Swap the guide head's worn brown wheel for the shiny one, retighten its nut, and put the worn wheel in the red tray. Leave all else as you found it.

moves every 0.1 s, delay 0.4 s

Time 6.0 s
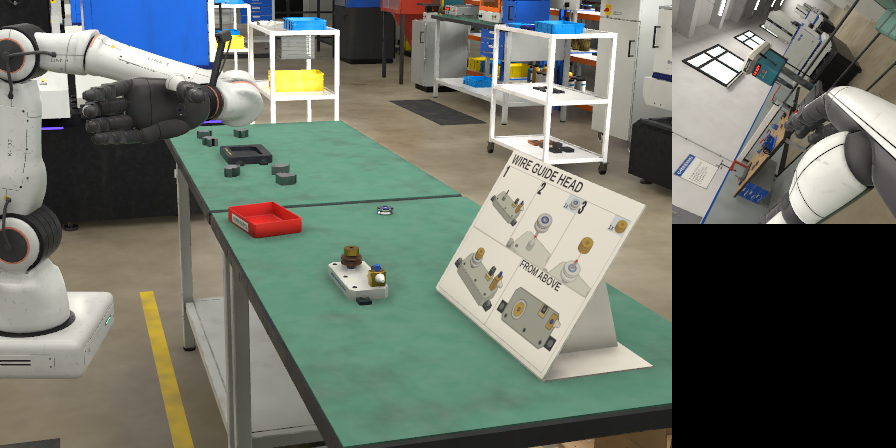C516 R429556619507492401400504492136t521485675i530648677m506649678r482650673l460647646e357547696

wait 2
Ri501500500m501500500r500485502l500497502
Ri503500500m502500500r501441491l502469509
Rm503500500r502417458l509424494
Ri502501500r503434425l510416453
Rr501474440l505452435
Rr501495474l502489452
Rr501500497l500501485
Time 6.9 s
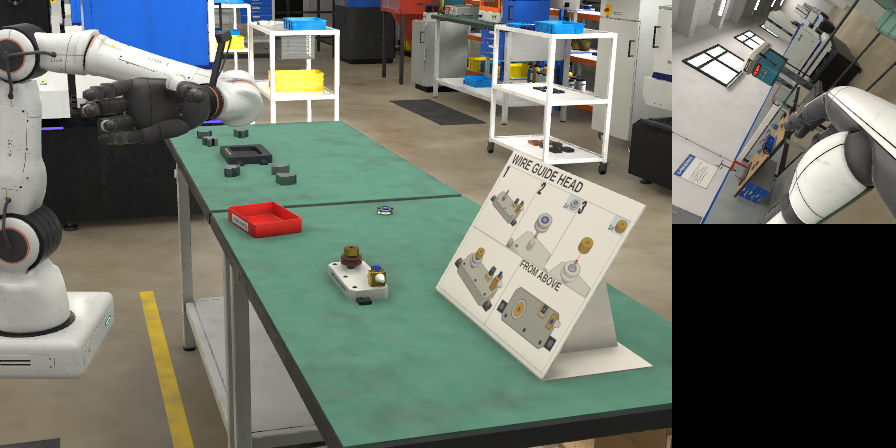C516 R429556619507492401400504492136t521485675i532648677m507649678r483603669l462623654e357547696

Rr501500497l501500497
Rr501500497l501500497 B503504500
Rr500500497l501500497 B510514500
Rr500500497l500500498 B517525500
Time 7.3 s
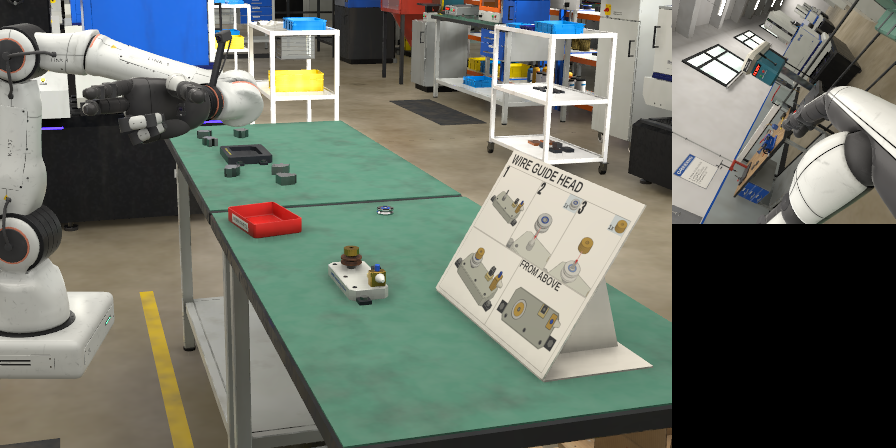C516 R429556619507492401400504492136t521484675i533648677m509649678r485557600l469555589e357547696

Rl500501499 B519529500
Rr500500498l500501499 B515522500
R499500499
hold
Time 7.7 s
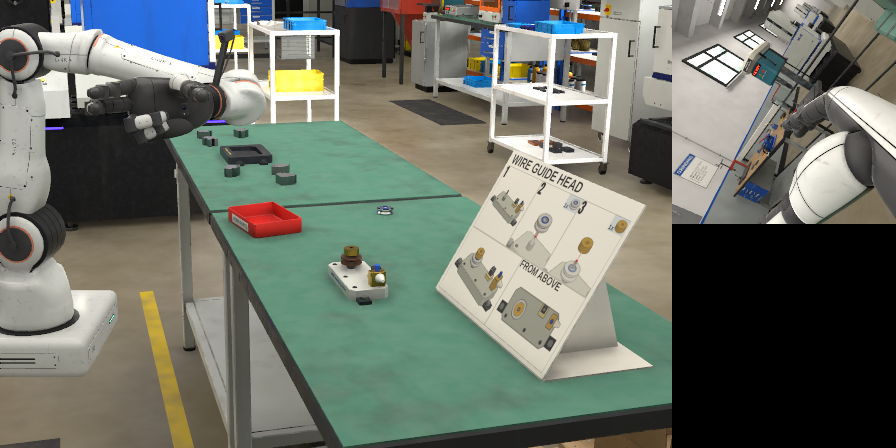C516 R431556622507492401400504492136t521484675i533648677m509649678r486557596l470555586e359547698

hold
R499499500
hold
hold
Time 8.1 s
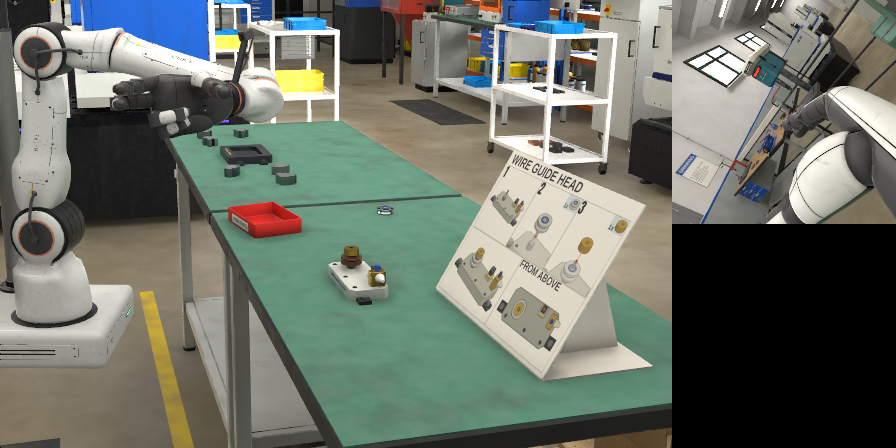C516 R437556631507492401400504493136t521484675i533648677m509649678r486557594l470556585e365547707

hold
R502502503501498502500t500503501i501496501m500497500
R505505506502496505500t500508502i501491501m500491500
R509509510503493508500t500512501i500490500m500488500
R513512514504490510500t500512500i500493499m500488500
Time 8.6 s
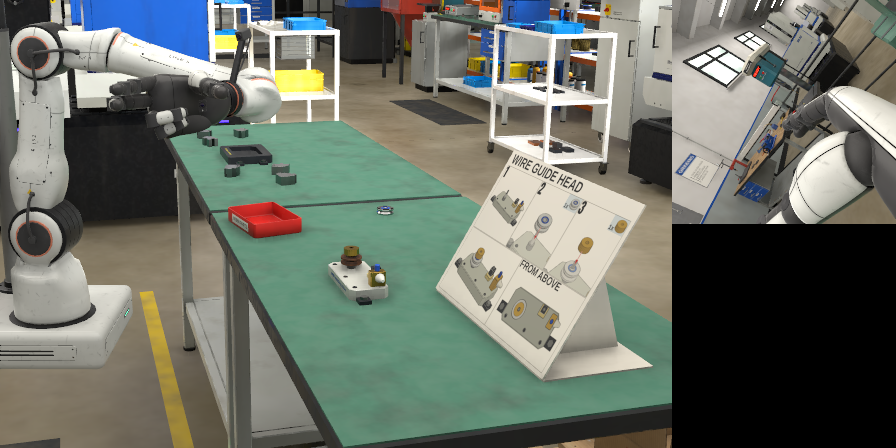C516 R437556630507492401400504492136t521484675i533648677m509649678r486557594l470556585e365547707

R514514516505489512500t500510499i500492499m500488500
R515515517505488513500t500510500i500490500m500488500
R516516517506488514500t500513500i500489500m500488500
R516515516506488513500t500513500i500489500m500488500
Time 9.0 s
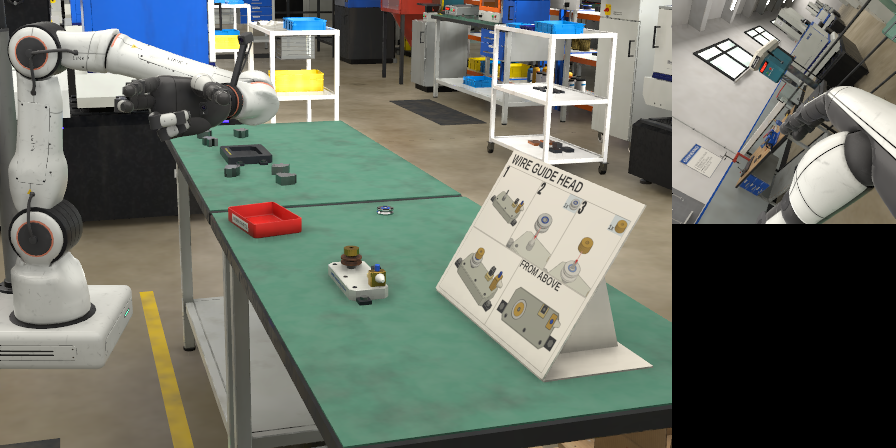C516 R440558632514495401401497486124t522493677i534637679m509640678r486557594l470556585e363547707

R517515516506488513500t500511500i500489500m500488500
R517514517506487514500t500510500i500489500m500488500
R517514517506487514500t500509500i500495500m500495500
R516514516506488513500t500502500i500495500m500496500
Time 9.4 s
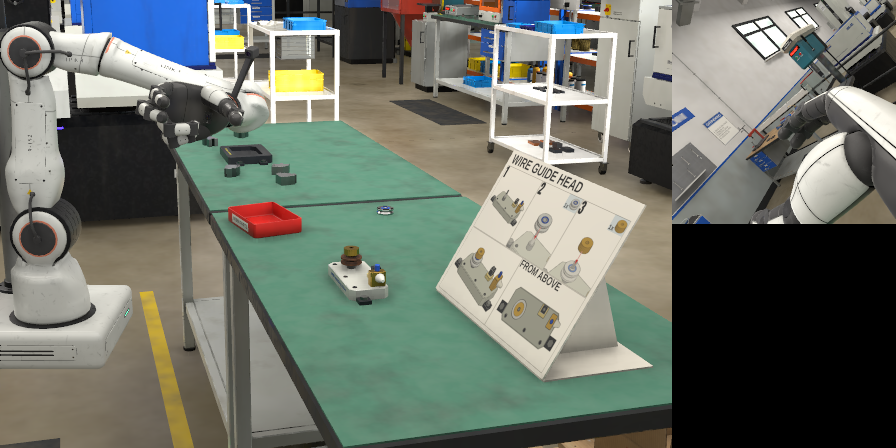C516 R448566640530507405407480469095t522508677i534625678m509624678r486557594l470556585e359547707

R517515516506487513500t500502500i500496500
R518515516506487514500t500503500i500497500m500497500
R518514515506487514500t501516498i499492499m500492498r500501497l500500497
R518514516506487514500t500502500i500498500m500499500r500501500l501500500
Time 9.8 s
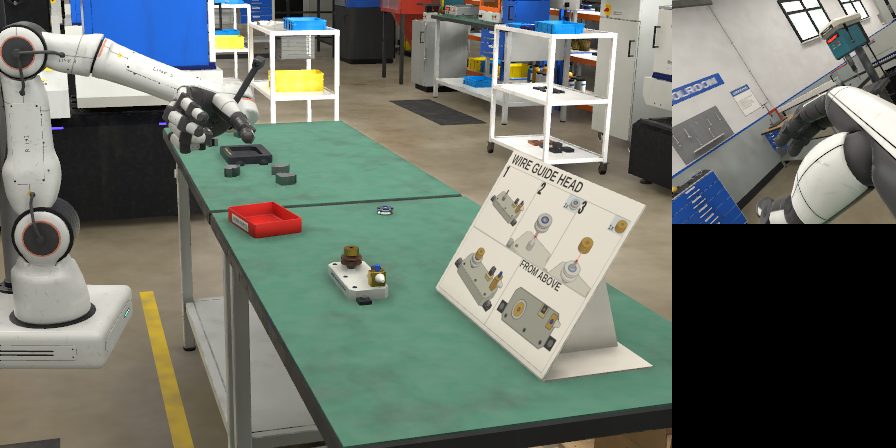C516 R457573648544523413420465451068t522522677i534612678m509610678r486557594l470556585e355547707

R517514516506488513500t499496500i500502500m500503500r500500501l500500501
R518514516506487513500
R519514515506487514500
R518514514506487514500
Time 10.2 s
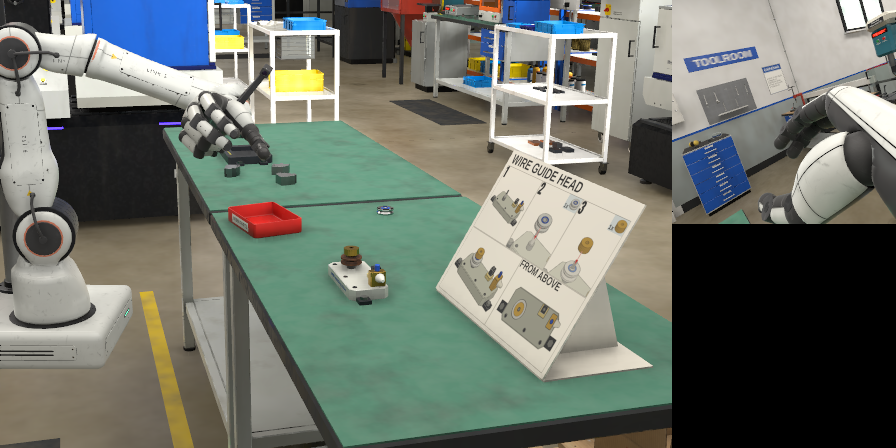C516 R465581656553540425440455434056t522528676i533606678m509605677r486557593l470556584e351547706

R519514515506487513500
R519514515506487513500
R520514515507487514500
R519514515506488513500
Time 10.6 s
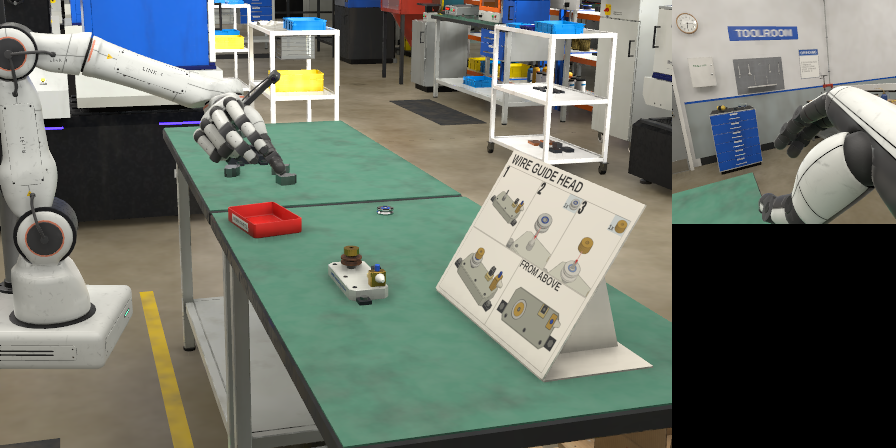C516 R474589663555557439463451421062t521525676i533608678m509608677r486557594l469556585e350547705

R520514515506488513500
R521514515506487513500
R520513513506487513500
R518512512506487513500
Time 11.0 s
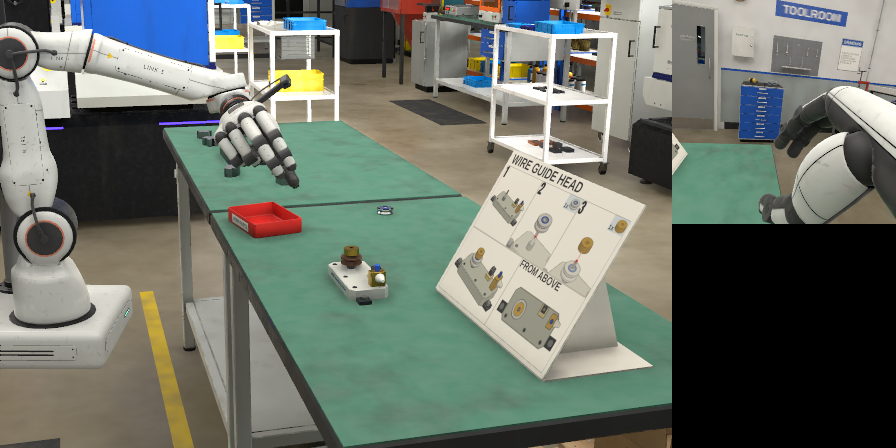C516 R483597671551573455489453412063t521524676i533608678m509608677r486557594l469556585e351547706

R515510510506488513500
R513508508506488513500
R512507507506488512500
R514510508506489511500
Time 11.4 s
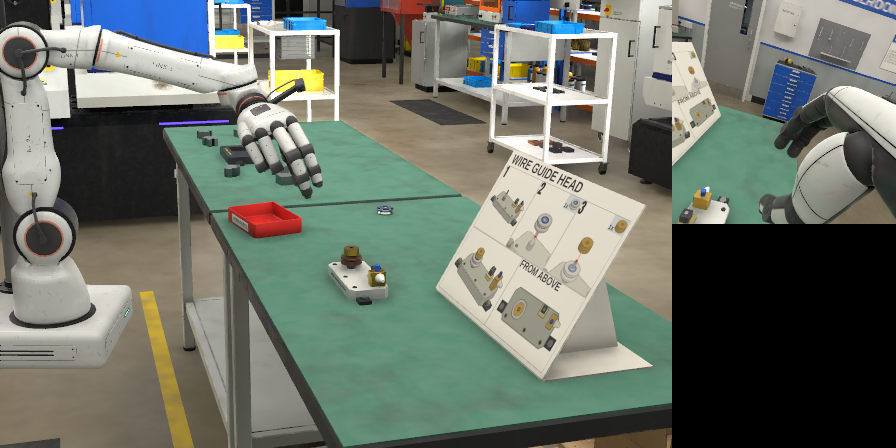C516 R491604679542586470515461409063t521524676i533608678m509608677r486557594l469556585e356547707

R519516512505490511500
R524522517505490511500
R525524519505489511500
R523523517505489511500
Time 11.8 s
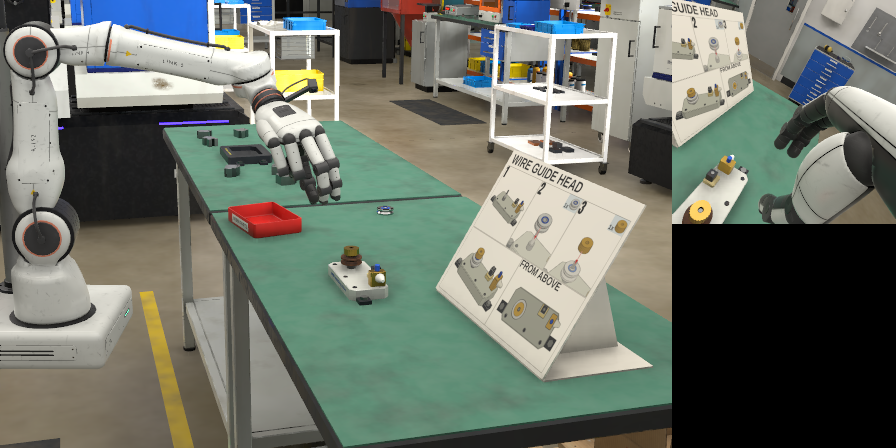C516 R497609684527595484538474411063t521524676i533608678m509608677r486557594l469556585e361547708

R517517512505491509500
R511511506504493506500
R505504502502496503500
hold
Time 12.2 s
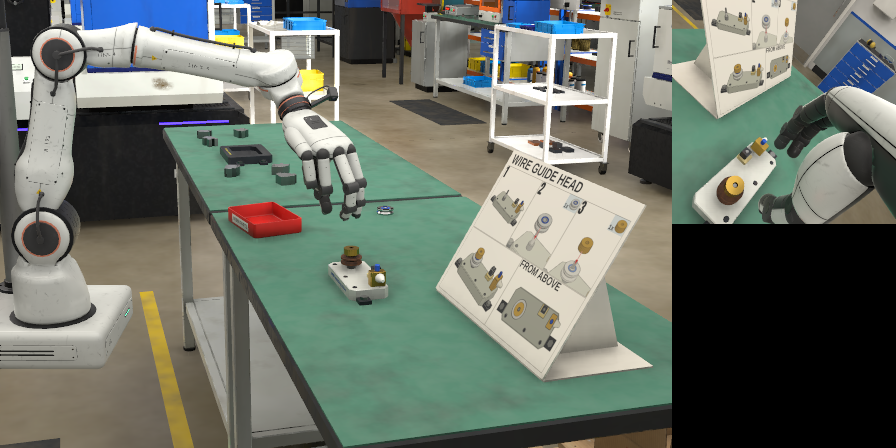C516 R506619692511599494555489417063t521524676i533608678m509608677r486557594l469556585e375548709

hold
hold
hold
hold
